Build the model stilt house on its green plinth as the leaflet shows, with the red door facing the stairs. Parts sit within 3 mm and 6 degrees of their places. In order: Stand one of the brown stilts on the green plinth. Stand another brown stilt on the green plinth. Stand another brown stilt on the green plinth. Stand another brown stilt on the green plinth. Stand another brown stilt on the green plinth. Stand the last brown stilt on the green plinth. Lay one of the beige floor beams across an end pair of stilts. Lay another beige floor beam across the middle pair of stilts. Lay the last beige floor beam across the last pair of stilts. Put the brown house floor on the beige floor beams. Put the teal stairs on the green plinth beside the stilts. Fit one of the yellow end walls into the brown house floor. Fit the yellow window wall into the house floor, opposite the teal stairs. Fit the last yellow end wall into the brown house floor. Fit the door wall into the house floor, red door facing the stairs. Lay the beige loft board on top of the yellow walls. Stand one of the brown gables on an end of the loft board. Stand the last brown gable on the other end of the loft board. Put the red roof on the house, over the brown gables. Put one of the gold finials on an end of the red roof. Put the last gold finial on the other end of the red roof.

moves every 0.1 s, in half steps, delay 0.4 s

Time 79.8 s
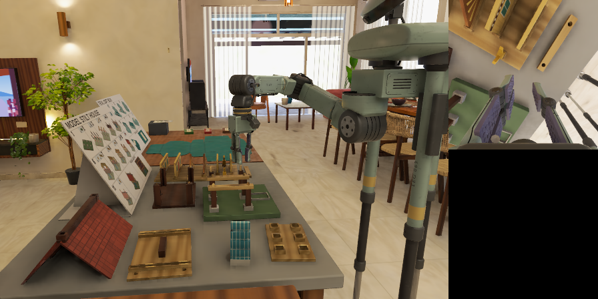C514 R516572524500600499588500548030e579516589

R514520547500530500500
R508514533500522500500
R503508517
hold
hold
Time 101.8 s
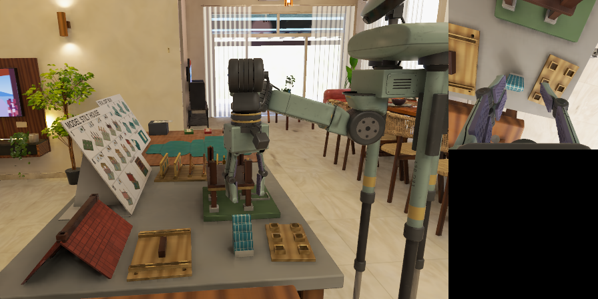C514 R511563418500600501595500530056e525518507

hold
hold
hold
R500500500500500500500
hold
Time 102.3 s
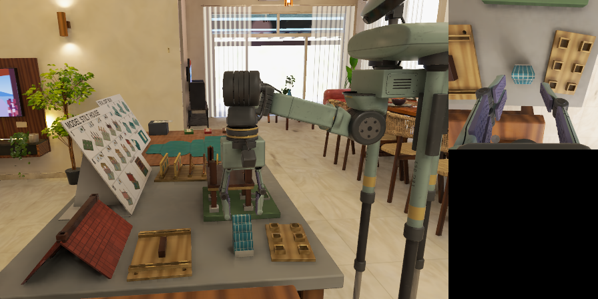C514 R509568410500600500600500508056e525520498

R500516500
R500536500
R498556501
R500564500
R500556500
R500542500
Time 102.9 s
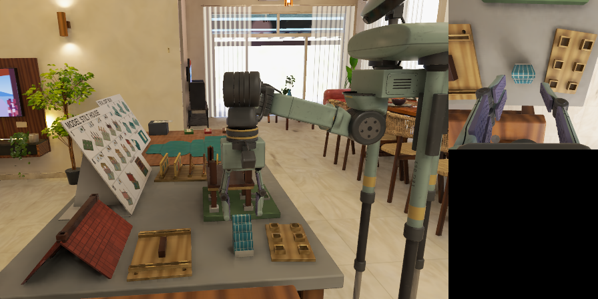C514 R509569409500600500600500508056e525520498

R500522500
hold
hold
R500500500500500500475
hold
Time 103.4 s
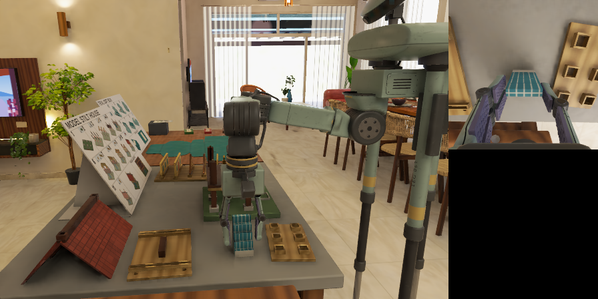C514 R509583410500600500600500508056e523527499

hold
hold
hold
hold
hold
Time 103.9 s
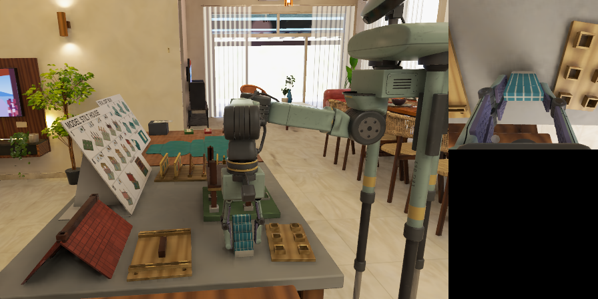C514 R509584410500600500600500508048e523527499

hold
hold
hold
hold
hold
